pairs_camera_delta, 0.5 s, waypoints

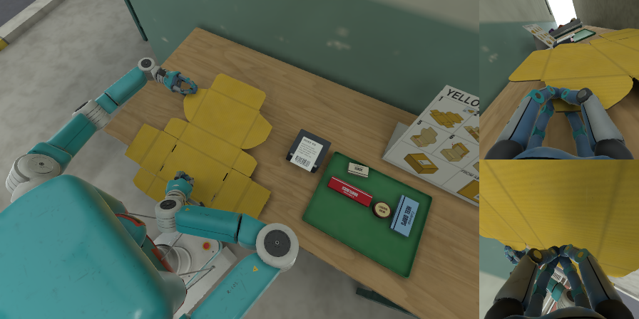R -196 64 810, -4 -40 92, -99 17 3, 2, tips 0 -7 124, 8 0 125, 0 8 124, -9 0 124. L -182 -278 930, 89 44 -10, -39 65 -65, 2, tips 0 6 122, 6 0 123, 0 -9 122, -8 0 122. Base. Camera 1632, -4 -38 -92

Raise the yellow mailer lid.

R: position x=+1 y=-35 z=+10 rotation rx=+11.2 ry=+11.5 rz=-13.5 grip=-2 thumb thumb_x=+0 thumb_y=+6 thumb_z=-4 index index_x=-9 index_y=+0 index_z=-5 middle middle_x=+0 middle_y=-9 middle_z=-5 ring ring_x=+9 ring_y=+0 ring_z=-5 | L: position x=+1 y=+2 z=+4 rotation rx=+0.4 ry=+0.2 rz=+0.0 grip=-2 thumb thumb_x=+1 thumb_y=-21 thumb_z=-15 index index_x=-31 index_y=+1 index_z=-28 middle middle_x=+2 middle_y=+28 middle_z=-22 ring ring_x=+26 ring_y=+2 ring_z=-21 | base forward=+0 left=+0 turn_left=+0.0
